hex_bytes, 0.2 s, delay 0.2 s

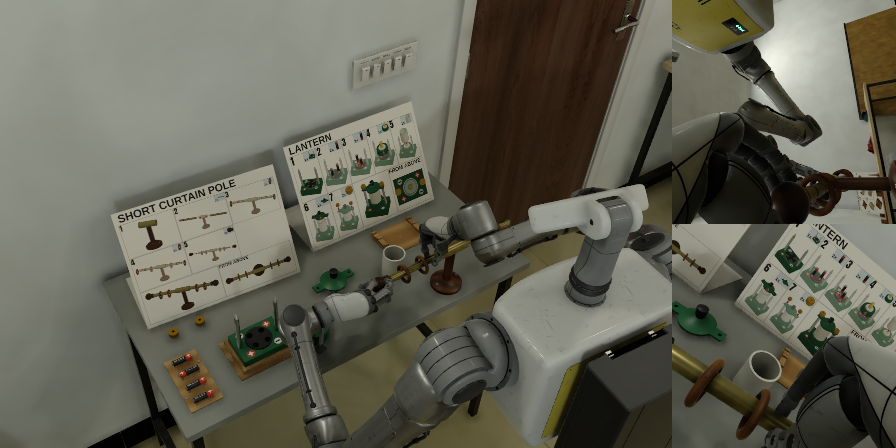R 253 1307 1277, 0 100 0, -54 0 84, 4, tips 16 36 134, 17 64 135, 7 49 68, -11 46 60. L 120 1314 1185, 52 16 84, -78 50 39, 36, tips 14 -21 134, 26 -73 135, 7 -74 135, -11 -46 60. Base. Camera 1441, 1 68 73, 100 -1 0

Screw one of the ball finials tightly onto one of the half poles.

800800800800800800FFF8008008008008008008008008008008008007EE7F88027BEA4838A9847F58378018037B78018017B9801800800800800800800
